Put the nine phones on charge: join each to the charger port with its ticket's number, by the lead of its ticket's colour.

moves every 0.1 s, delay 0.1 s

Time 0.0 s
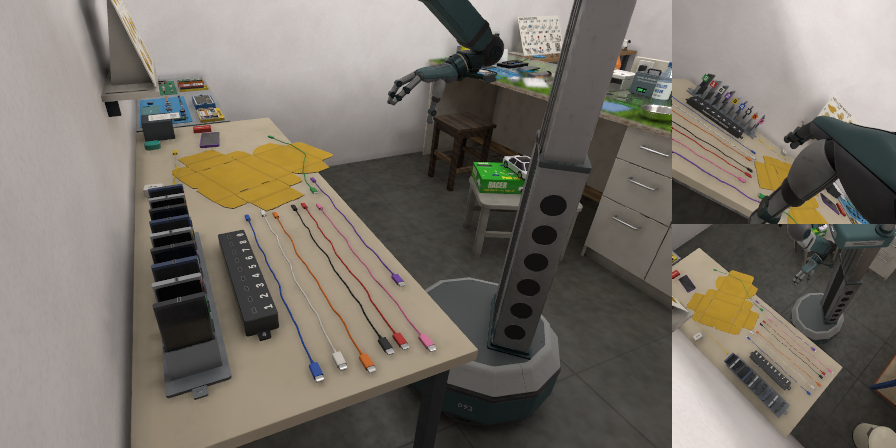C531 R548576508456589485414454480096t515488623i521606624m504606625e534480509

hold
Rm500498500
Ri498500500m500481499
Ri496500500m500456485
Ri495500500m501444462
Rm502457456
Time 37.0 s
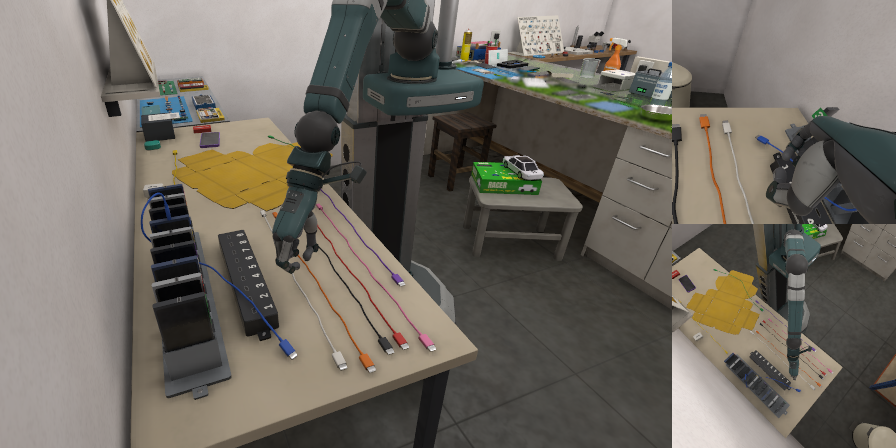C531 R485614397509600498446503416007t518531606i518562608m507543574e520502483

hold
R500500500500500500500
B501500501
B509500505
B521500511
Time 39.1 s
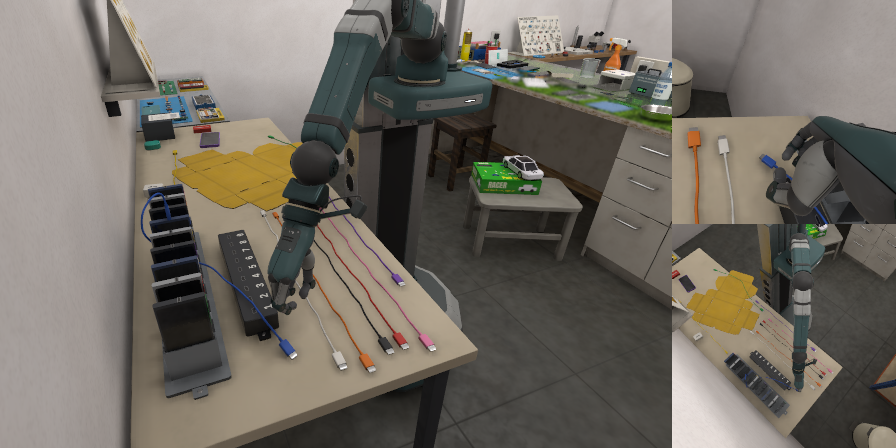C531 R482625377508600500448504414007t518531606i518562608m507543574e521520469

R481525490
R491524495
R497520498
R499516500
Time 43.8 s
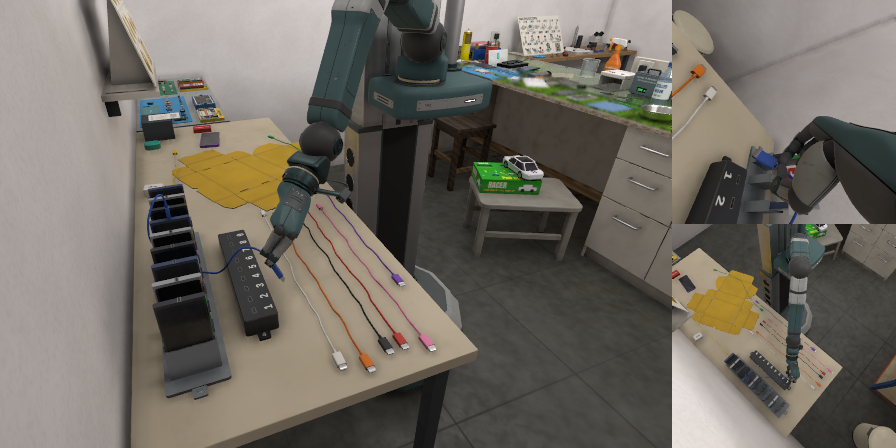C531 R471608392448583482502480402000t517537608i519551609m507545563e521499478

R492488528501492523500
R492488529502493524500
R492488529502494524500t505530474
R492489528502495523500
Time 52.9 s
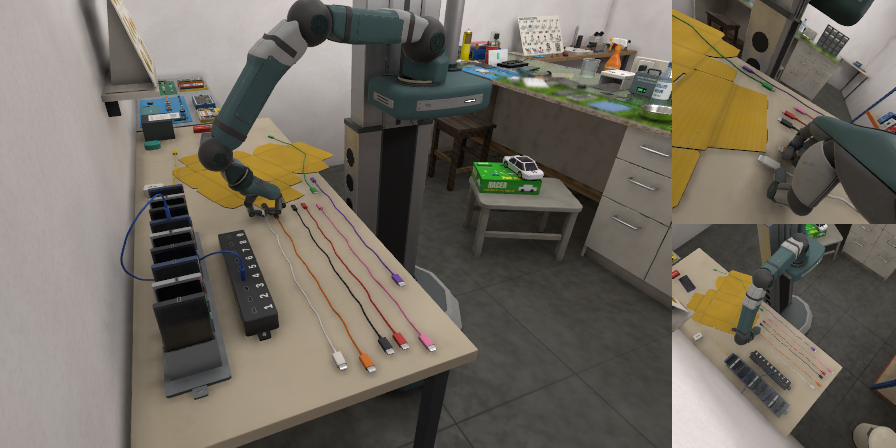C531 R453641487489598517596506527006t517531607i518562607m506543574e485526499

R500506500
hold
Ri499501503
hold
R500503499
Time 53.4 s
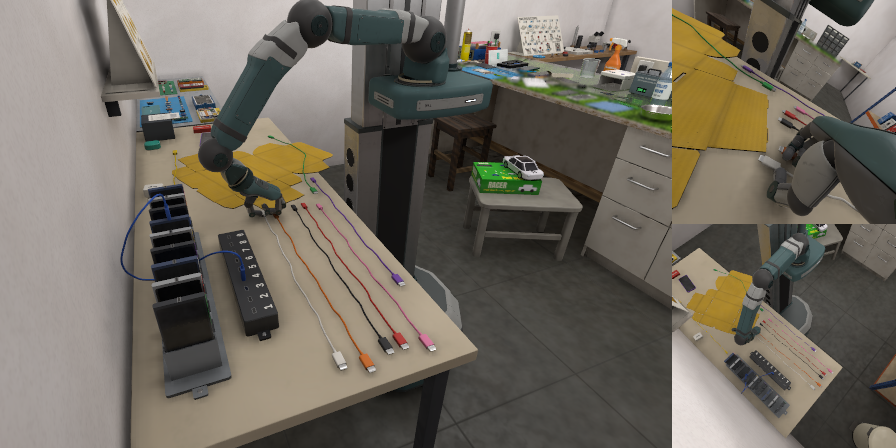C531 R453641487489598517596506527006t517532607i518561606m506543574e485526499

R501492498i499502504
R502479497
R502474495500499501500i500500501
R502478494i500499498
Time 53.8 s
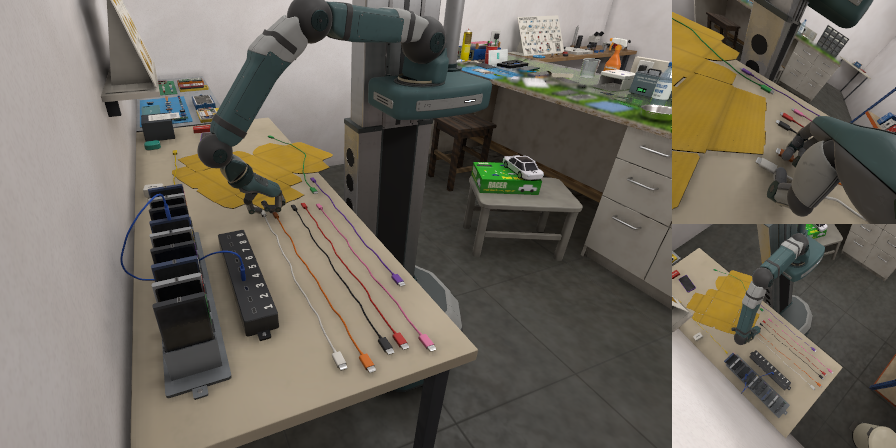C531 R453636486488598517596507527007t517532607i517563610m506543574e487520499

R501489496500499500500
hold
R500499500
hold
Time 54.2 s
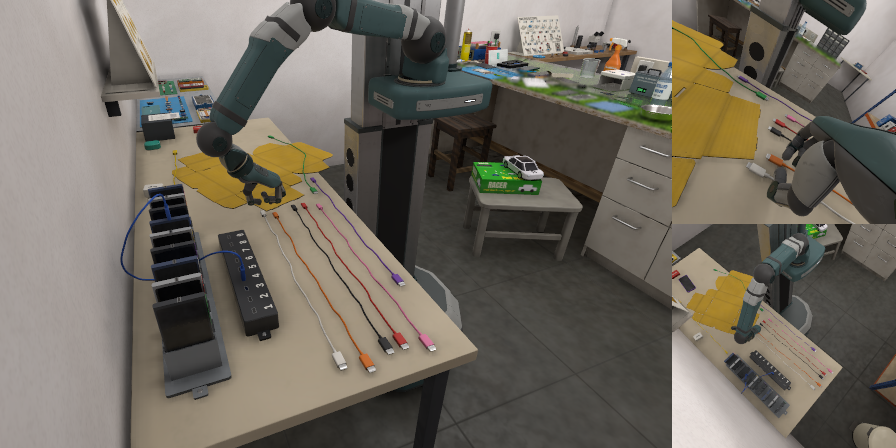C531 R454632485488598517596507528006t517531607i518562608m506543574e488517499

hold
hold
R498512503499500500500
R497523506
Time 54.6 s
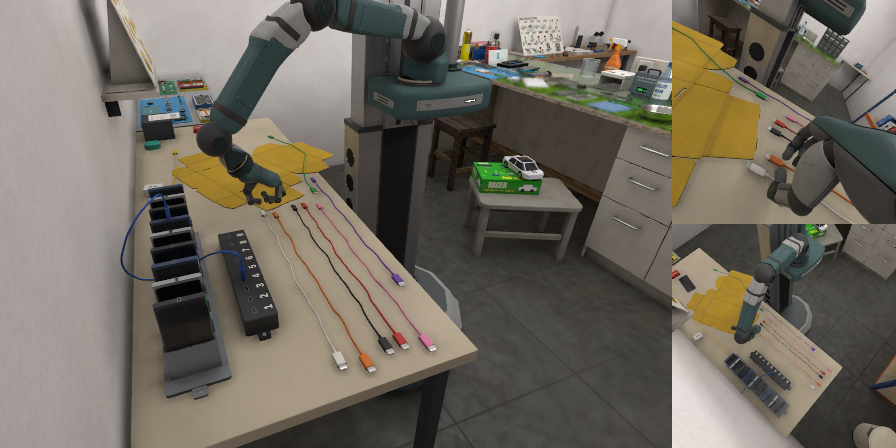C531 R454633485488598516596507529006t517531607i518562608m506543574e487519499

R498525506499500499500
R499519503
R500513501
R501509500
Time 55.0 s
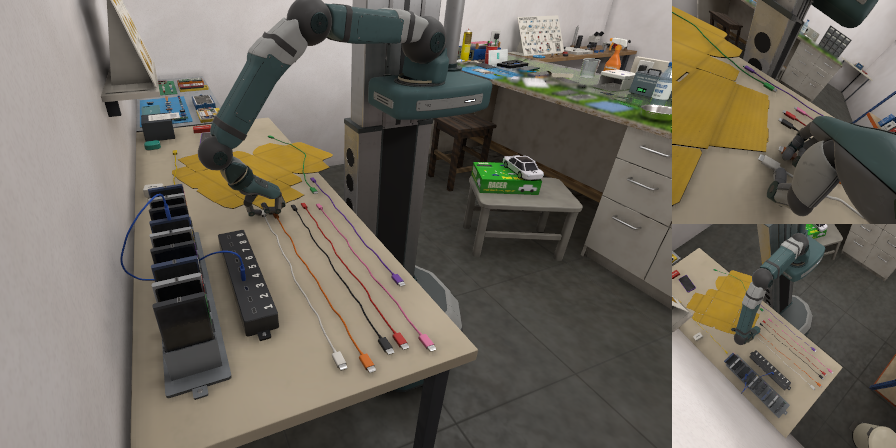C531 R453641487489598516596506529006t517531607i518562607m506543574e485525499

hold
hold
R500492498i499501503
R501479497499499501500
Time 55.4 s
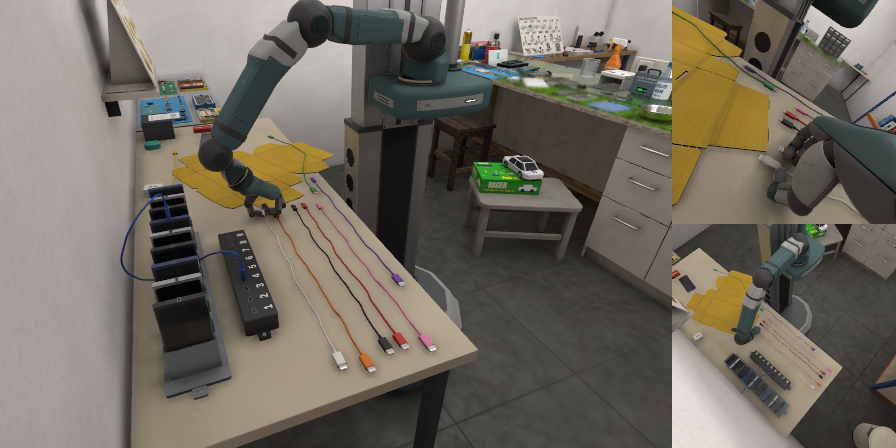C531 R453640487489598516596506529006t517532607i518562608m506543574e485525499

R502474495i500500501
R503479495500499500500i500500499
R501489496
R500496498
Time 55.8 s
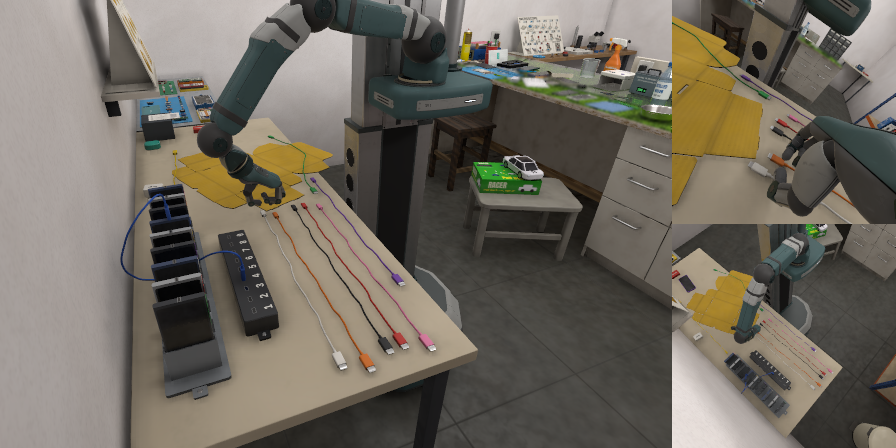C531 R454632485489598516595506530006t517532607i518562608m506543574e487518499

hold
hold
R499512503
R498523506499501500500
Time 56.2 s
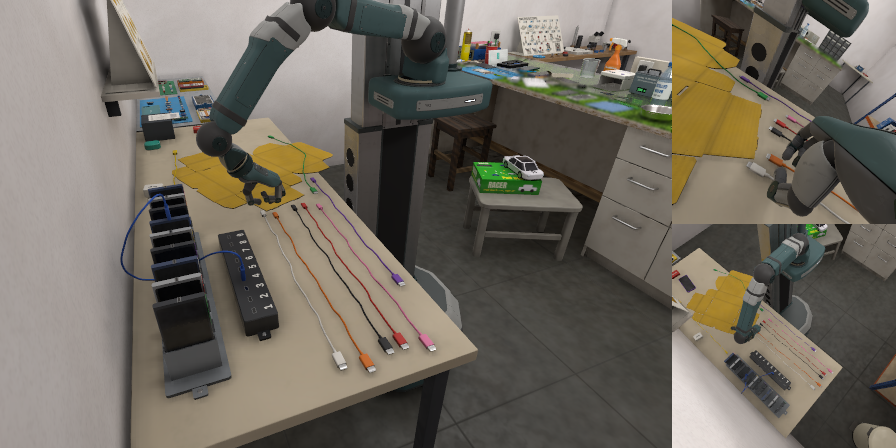C531 R454632485489598516595506530006t517532607i518562608m506543574e487517499

R498524505
R499519503
R500513501500501501500
R501508500
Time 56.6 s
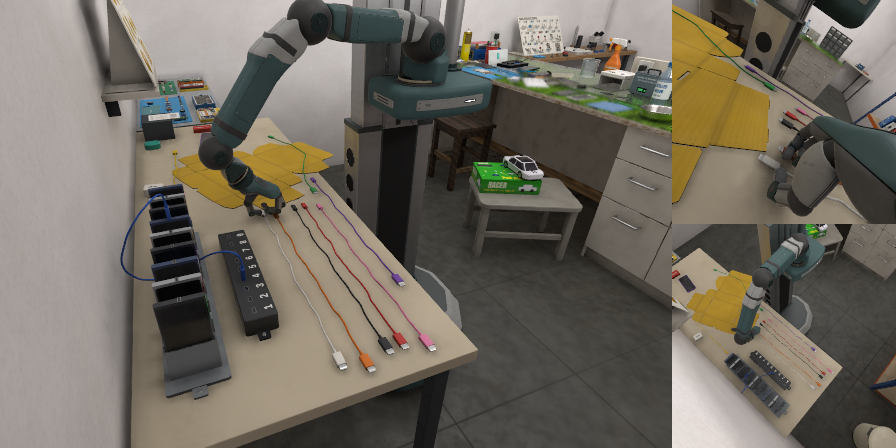C531 R453641487489598515595506529006t517532607i518562607m506543574e485525499

R500507500
hold
Ri499501503
R500506499
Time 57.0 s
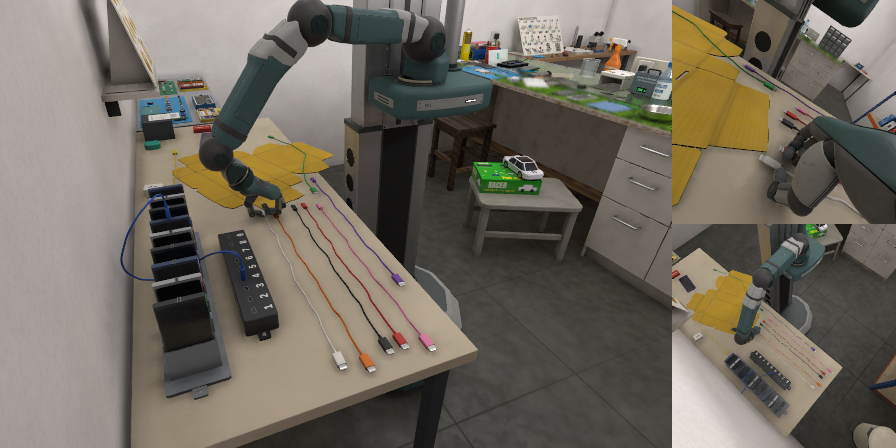C531 R453641487489598516596506529006t517532607i518561606m506543574e485526499

Ri499502504
hold
Ri499503504
R500505498i499503504
R501494498
R501481497499499501500i499504504
R502475495i499501501
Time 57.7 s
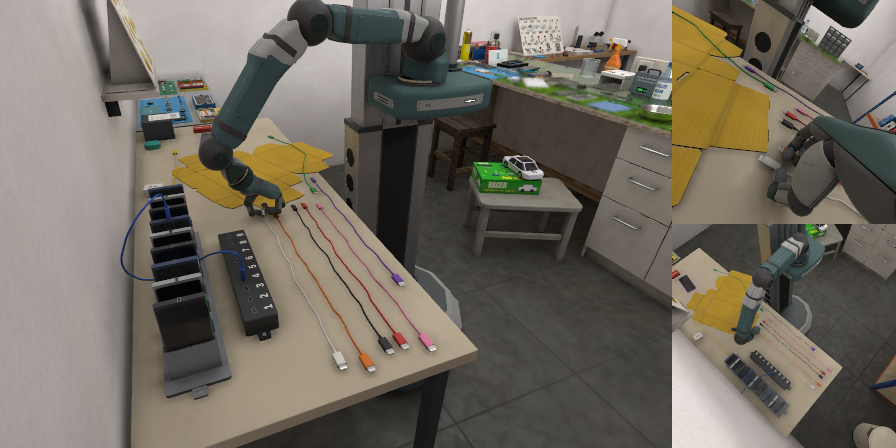C531 R453639487489598516596506529006t517532607i517563610m506543574e486522500

R503477494500499500500i500499498
R502487496
R500496498
R500499500500500500500i500499499
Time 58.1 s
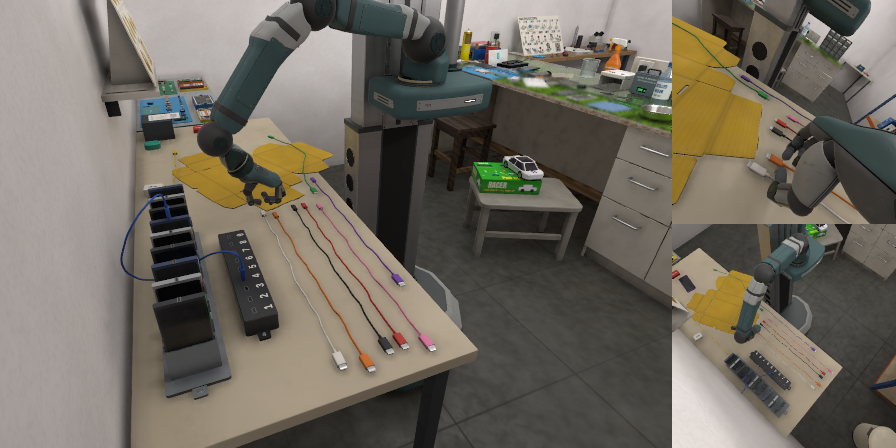C531 R454632485488598515595507530007t517531607i518563609m506543574e488517499

R500500500
R500501500
R499511503
R498521506500501500500
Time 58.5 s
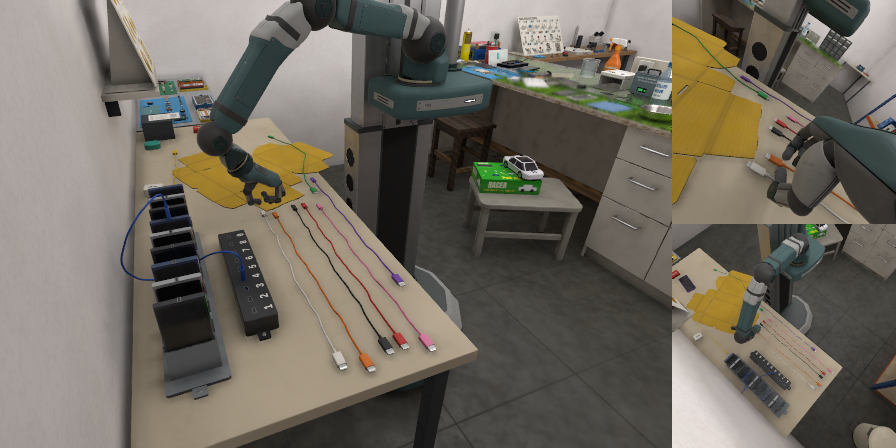C531 R454632485488598515595507530006t517531607i518562608m506543574e488517499

R499523505
R499519502500501500500
R500514501
R500509501
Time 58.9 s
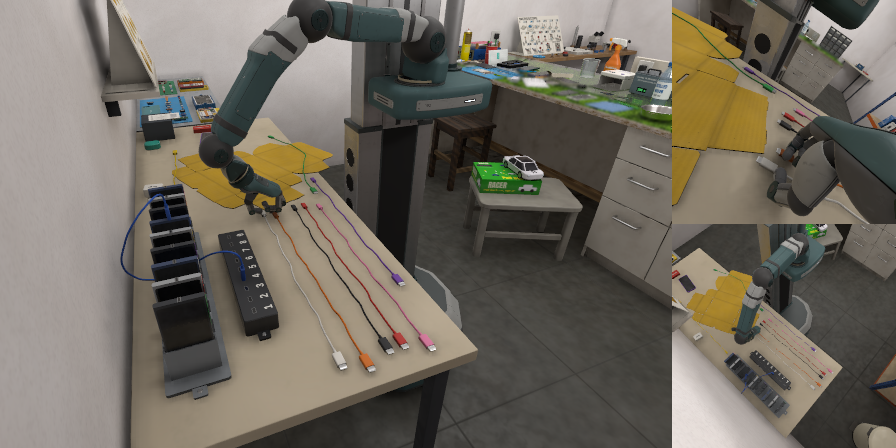C531 R453640487489598515595506529006t517531607i518562608m506543574e486524499

R500506500
Ri499502502
Ri499502503
Ri499503503
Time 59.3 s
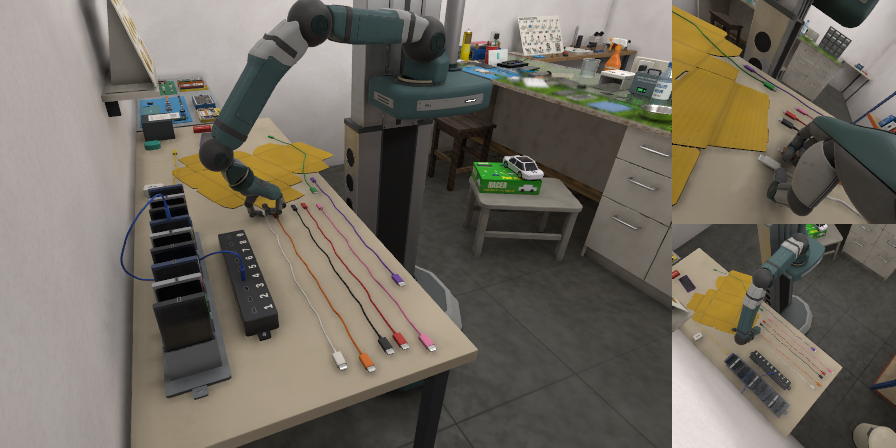C531 R453641487489598516596506529005t517532607i518561606m506543574e485526499

R500504499i499503504
R500493499
R501480497499499501500i499503504
R502474495i500501501
R503478495500499501500i500499499
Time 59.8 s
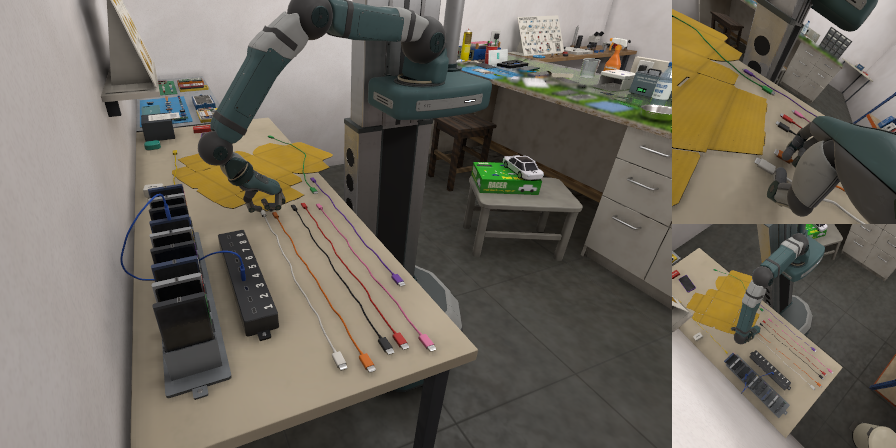C531 R454635486488598515595507530007t517532607i517564610m506543574e487519499

R501488496i500499498
R500496498i500499498
hold
hold
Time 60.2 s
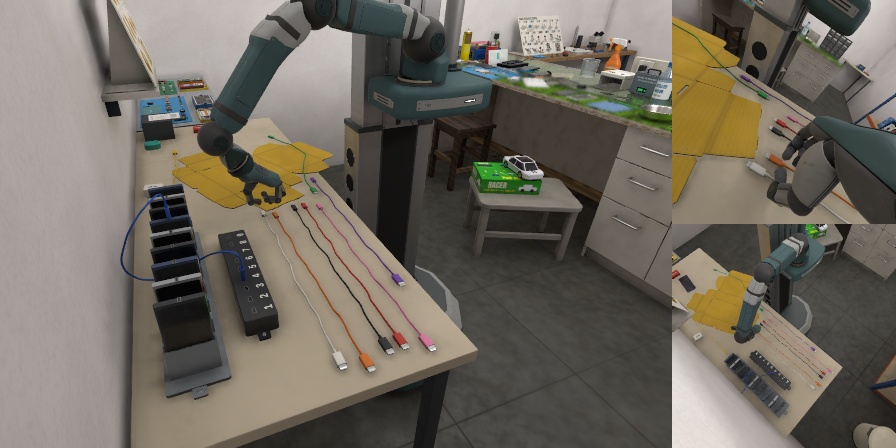C531 R454632485488598515595507530006t517531607i518562608m506543574e488517499

R499511504500501499500
R498522506
R498524505500501499500
R499519503
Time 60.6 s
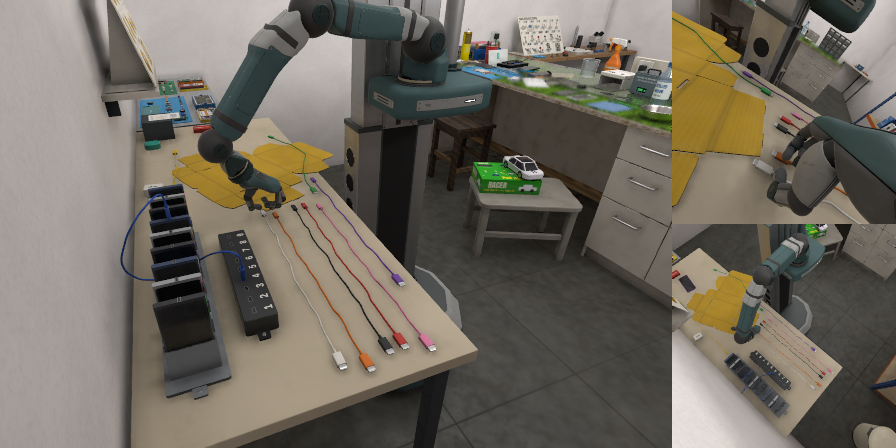C531 R453639487489598516595506529006t517531607i518562608m506543574e486523499

R500513501
R500508500
R500506500
hold
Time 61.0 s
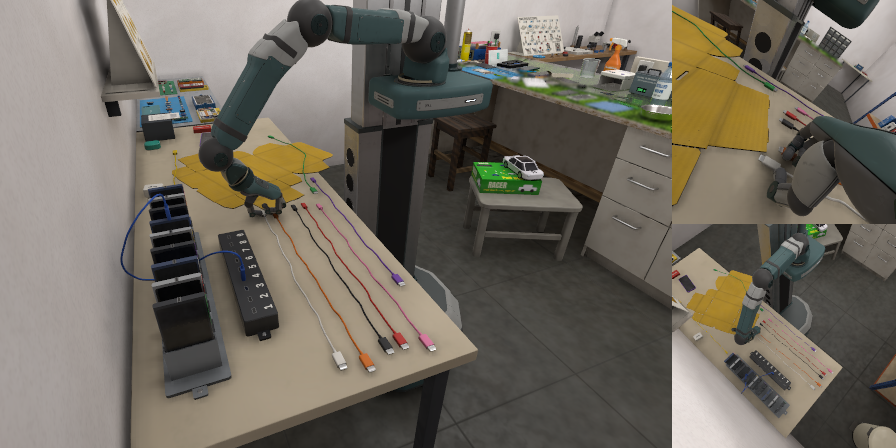C531 R453641487490598516596505529006t517531607i518561606m506543574e485526499

Ri499501503
hold
R500503499i499502504
R501491498i499502504
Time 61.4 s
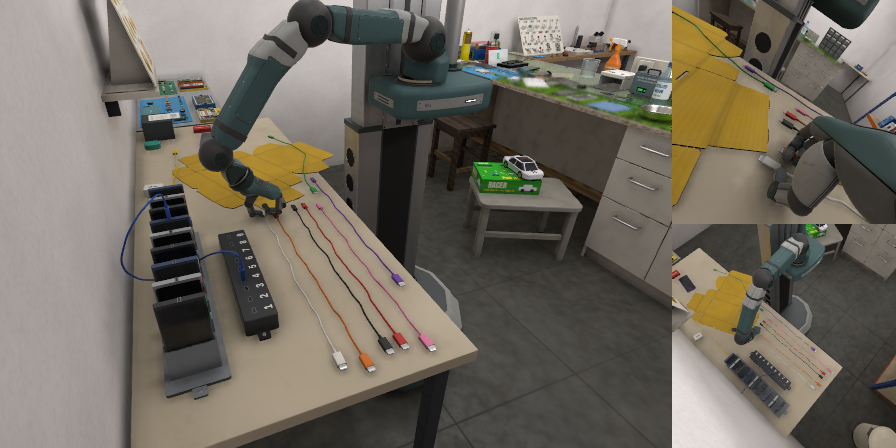C531 R453641487490598516596505529005t517532607i518561606m506543574e485526499

R502479497i499502504
R502474495500499501500i500500501
R501479494i500499499
R500488496500499500500i500499498
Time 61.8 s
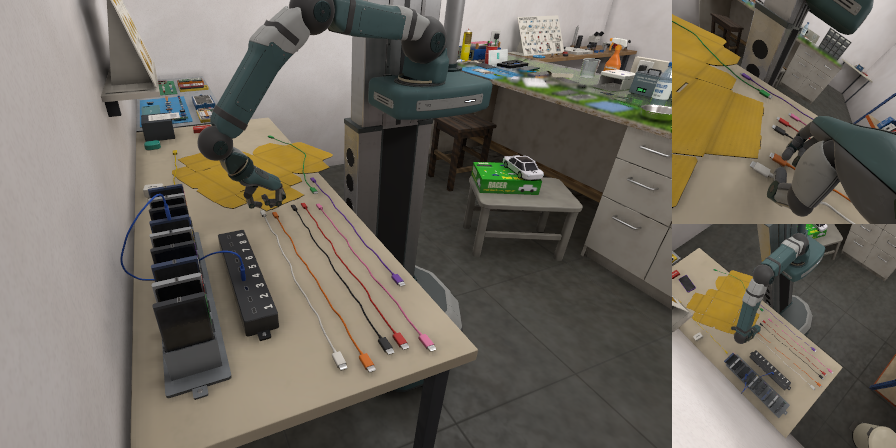C531 R454633486489598516595506530006t517532607i517563610m506543574e487519499

Ri500499498
hold
hold
R508507498501499500500
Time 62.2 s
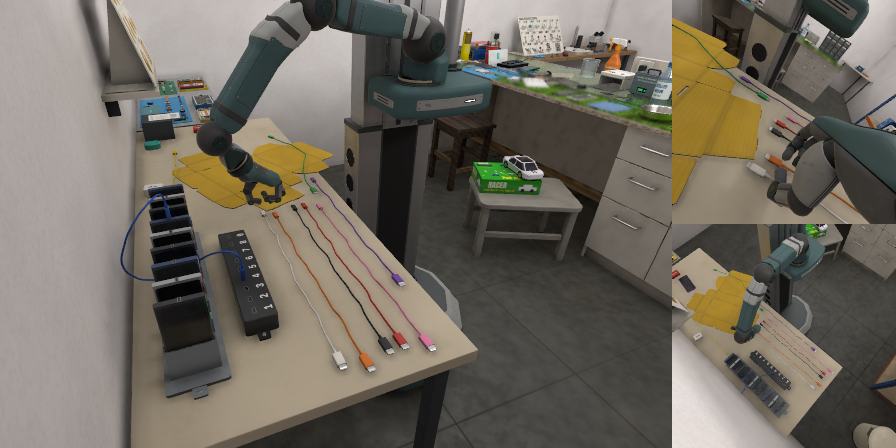C531 R454631485489598515595506530006t517531607i518562608m506543574e488517499

R516513496501498500500
R519517495501498500500
R517518496501498501500
R511517498
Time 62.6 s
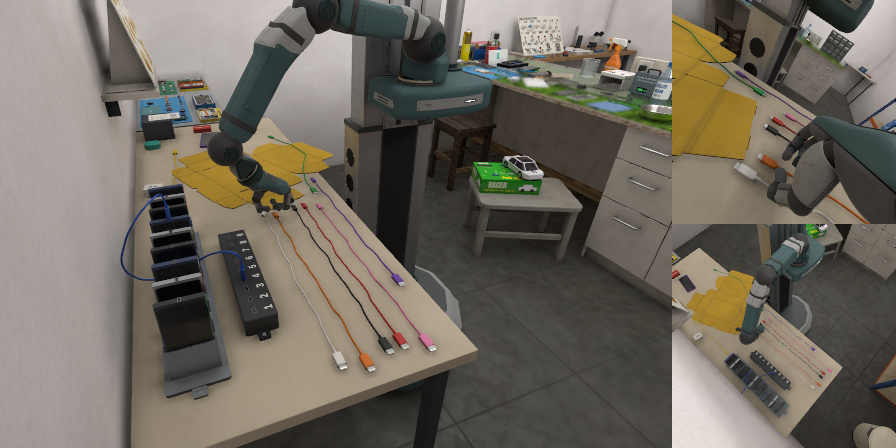C531 R461638483488598517594506533006t517531607i518562608m506543574e489519495

R503513499
R499509500
R499507501
hold
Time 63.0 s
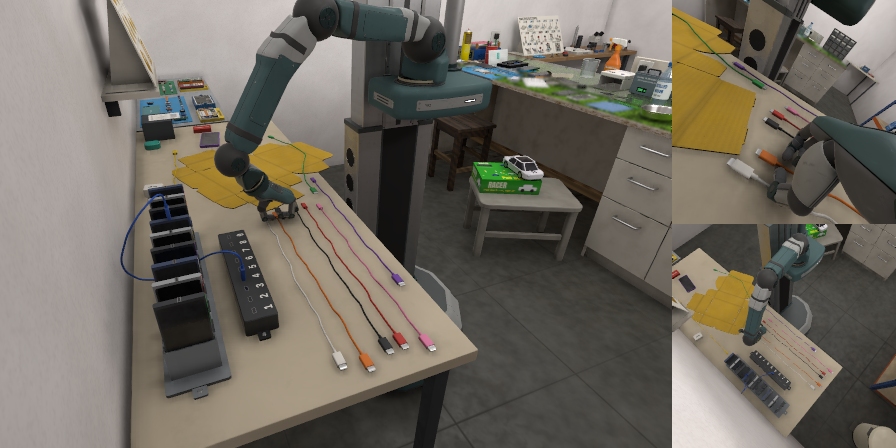C531 R462642483488598517594506533006t517531607i518562608m506543574e489522495

hold
R500501500
Rt500505500i500496501
hold
Ri500496501
Ri500495501
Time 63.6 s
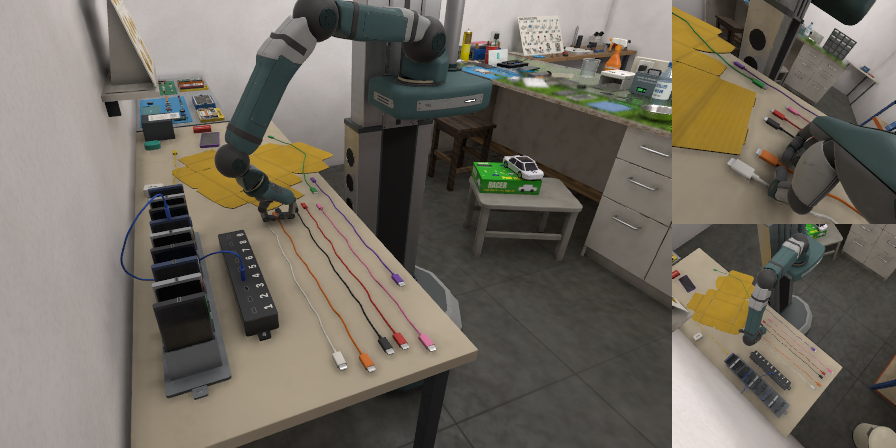C531 R462642483488598517594506533002t517535607i518559608m506543574e489522495

Rt500501500
Rt500501500i500495500
Rt500497500i500497500
Rt501505496i501493496m500500499
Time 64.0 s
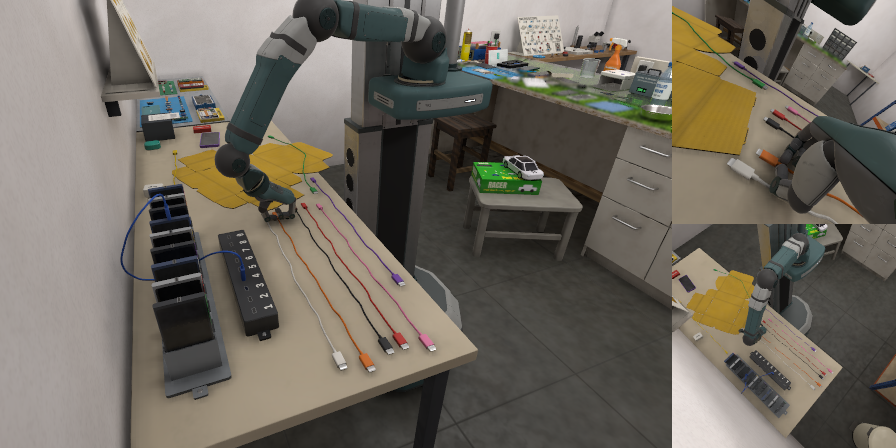C531 R462642483488598517594506533000t517537607i519555608m506543574e489522495

Rm500500498
R500500500t501505498i501497498m500500497
R500499500
Rt501505498i501496498m500501498
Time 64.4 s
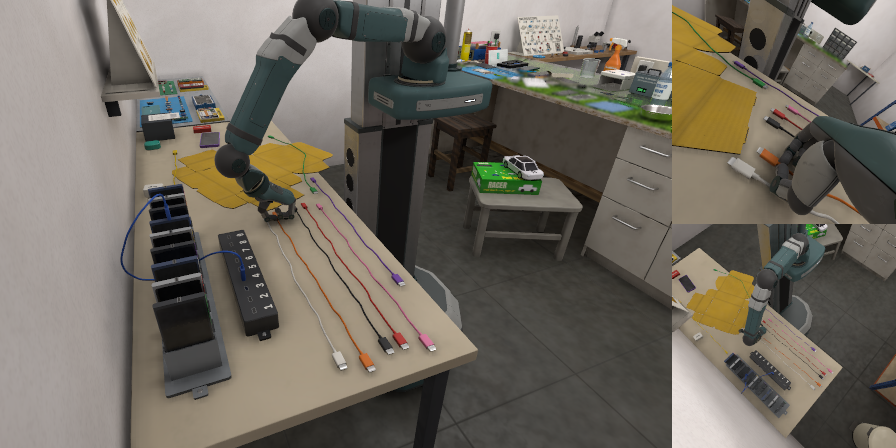C531 R462643483488598517594506533000t518537606i519552607m506543572e489522495

Rt501505498i501495498m500501498
Rt501506497i501494497m500501498
Rt501507497m500500498
Rt501508496i501493496m500500498
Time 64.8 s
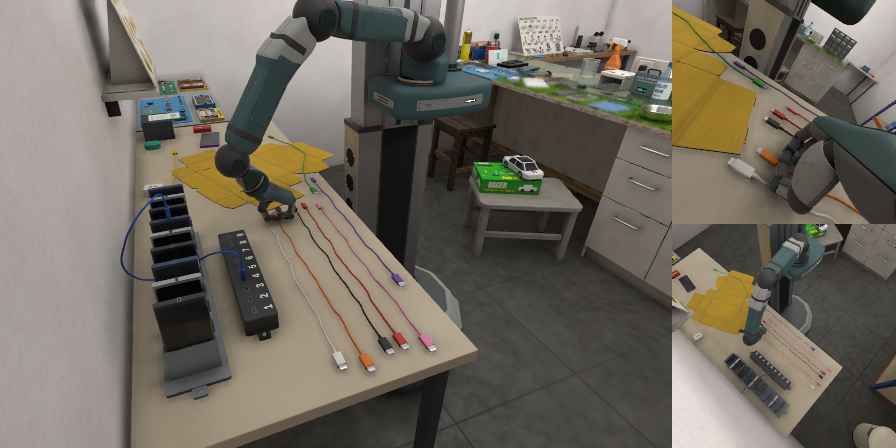C531 R462642483488598517594506533000t518537606i520552608m506544569e489522495

hold
R500499500t501509496i501491495m500500498
R500498500
R500497500t501510495i500490494m500500498
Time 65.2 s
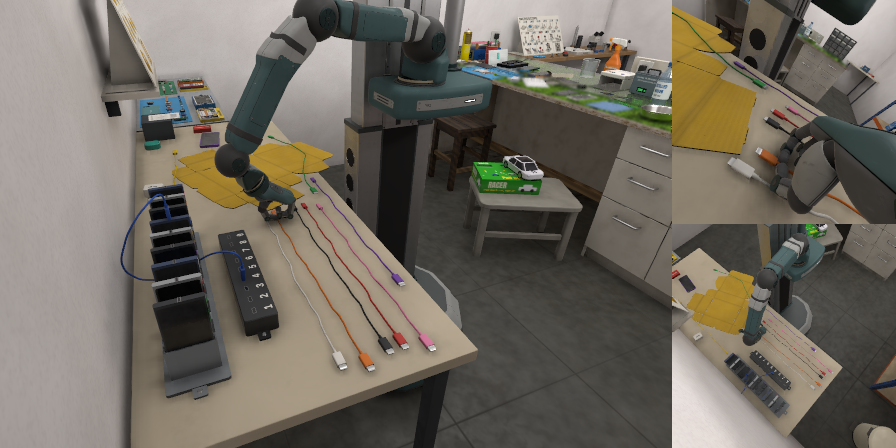C531 R462642483488598517594506533000t518538606i519552608m506544567e489522495

R500495500t501511494i502490493
R500490500t501512493i502489492
R500485500500500501500
R502482497498502506500t502513493i502488492m500501499
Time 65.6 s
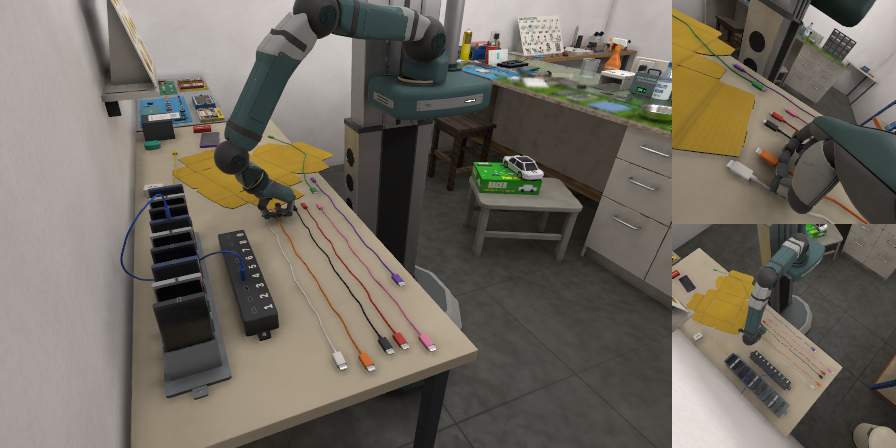C531 R462639483487598516594507533000t518538606i520552608m506544566e490518495

R505480494496504512500
R506476492494507517500t502514492i502487491m500501498
R507472490492509520500
R507470489491510521500t502515491i503486490
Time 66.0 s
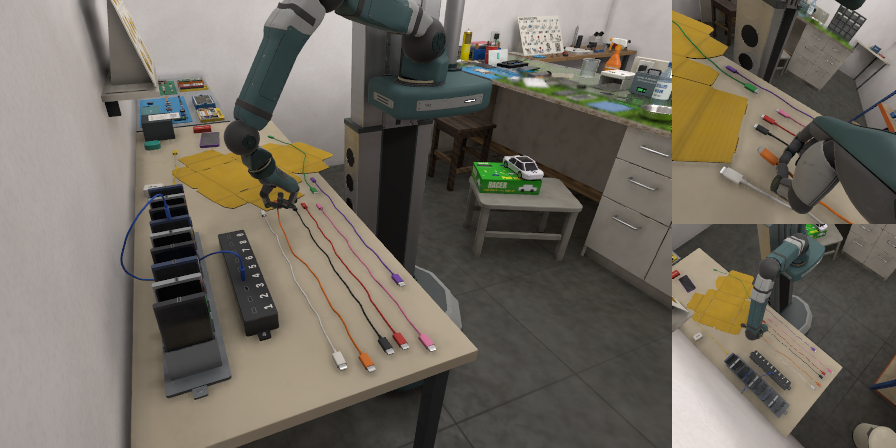C531 R463631480473595512593523527000t517538606i519552608m506545564e495505496

R508471487489510520500
R508473486488510519500
R509475484486510518500
R509476481484510518500
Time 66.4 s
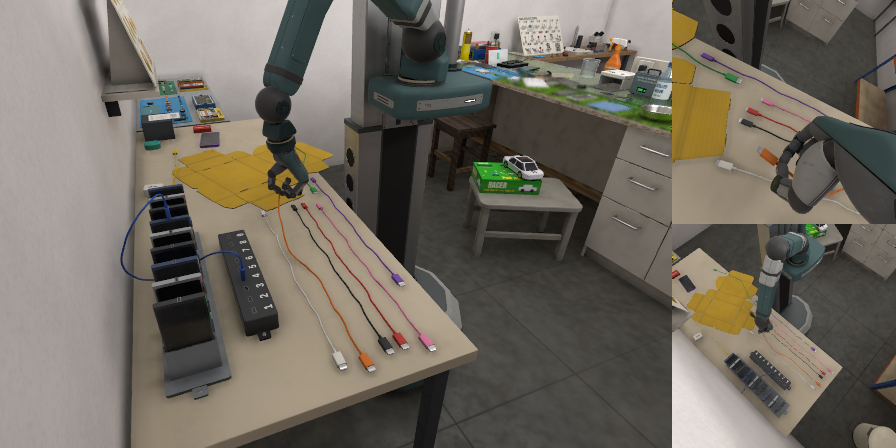C531 R465618474446584503584553507000t517538606i519552608m506545563e507486500

R510478478483509516500
R511480476482509515500
R511482474480508514500
R512483472479508512500t503518489i504483488m500500499
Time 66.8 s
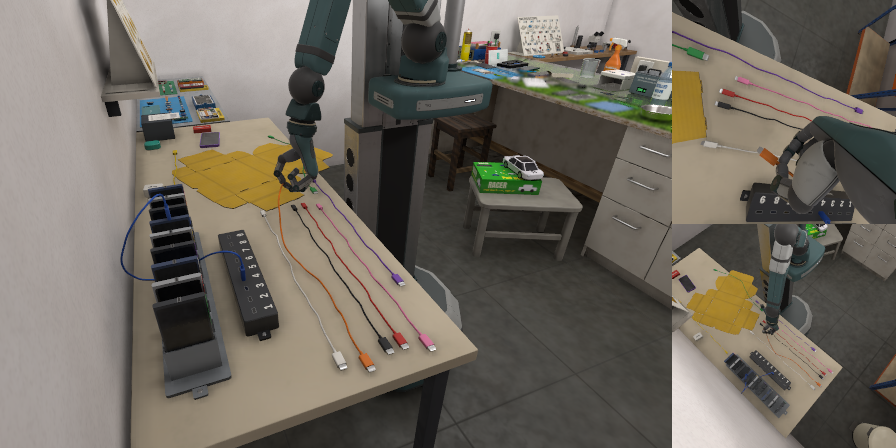C531 R469607464425566492566571476000t517538606i519552608m506545563e520474503

R513483471478507511500t503520487i504481486
R513484471477506510500i504481485
R512485472477506508500t504521486i505480484m500500501
R512484471476505506500t504522485
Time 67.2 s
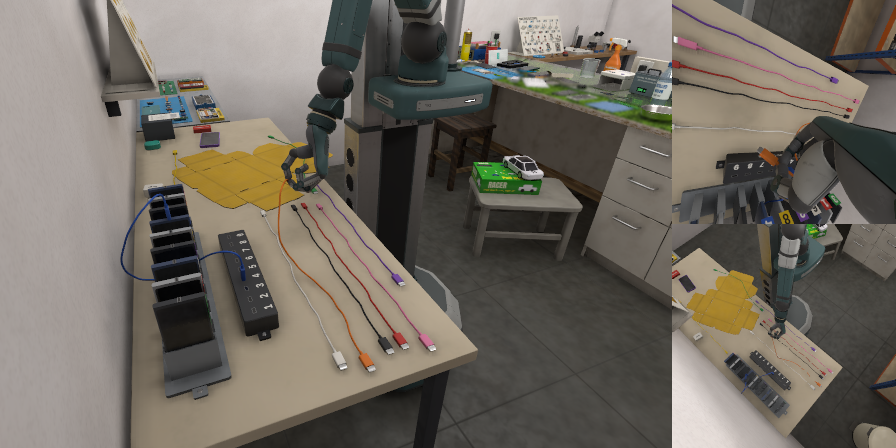C531 R474600452415550481551567446000t517538607i519552609m506545563e526472502

R512484471475504505500i505480483m500499502
R512485472475504504500t504522484i505479482
R512485473475503503500t504523484
R511485472474502503500t504523483
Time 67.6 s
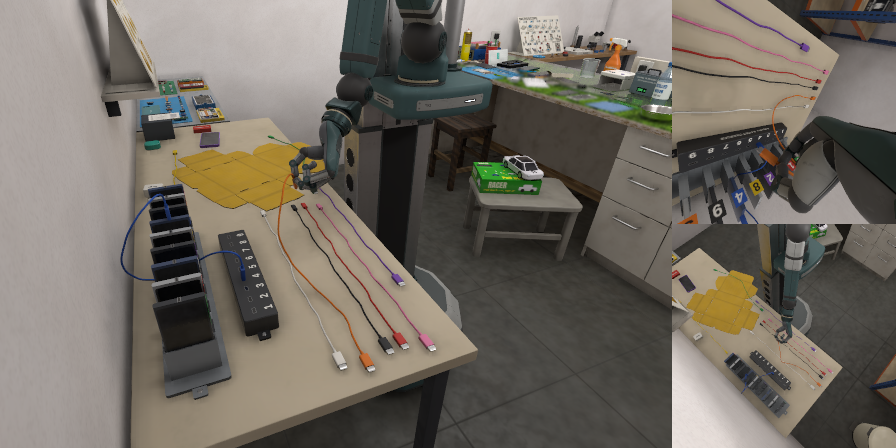C531 R478593441411537473543549424000t517538607i519552609m506544564e527473499

R511485473474501502500t504524483i505478481
R511486475476500501500
R509487477478499500500t504525482i506477480
R507490482482499500500
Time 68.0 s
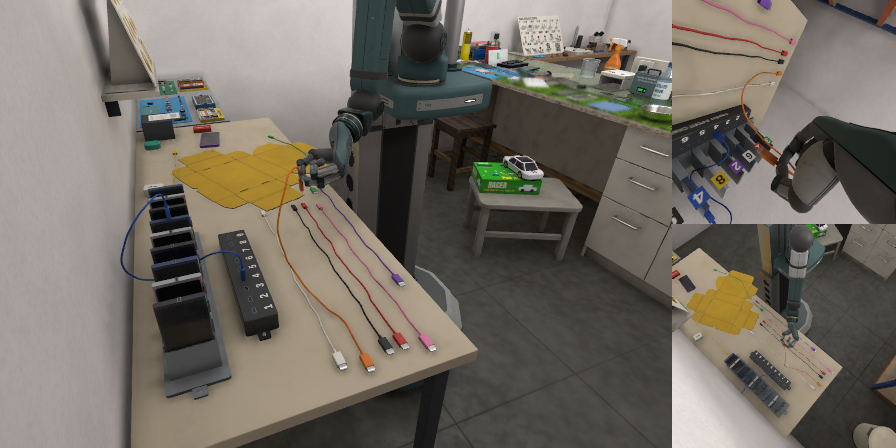C531 R482586430410524464541518410000t517539607i519552609m506544565e528478492

R506493487487499500500t504525480i506476478
R504496493493499500500m500501499
Rt504523484i505478482m500501498
Rt503519487i504481485m500501497
